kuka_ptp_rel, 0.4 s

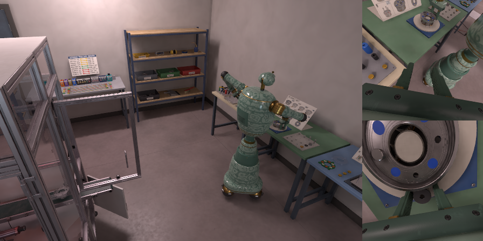R joints 71 16 -99 86 -137 89 -38, 425 -43 880, 0 0 -100, 100 -7 0, 43. L joints 47 128 -93 115 -28 65 -144, 184 463 1078, 38 -66 -65, -86 -51 0, 40. Torso joints 419. Base. Camera -1528 -1557 2198, 35 80 -49, 92 -40 0

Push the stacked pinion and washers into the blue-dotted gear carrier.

R: PTP_REL {A1 -0.34, A2 5.66, A3 0.52, A4 4.73, A5 0.18, A6 -1.98, A7 -0.24}
R: GRIP(15.5)
L: PTP_REL {A1 -0.01, A2 0.16, A3 0.02, A4 0.24, A5 0.01, A6 -0.14, A7 0.06}
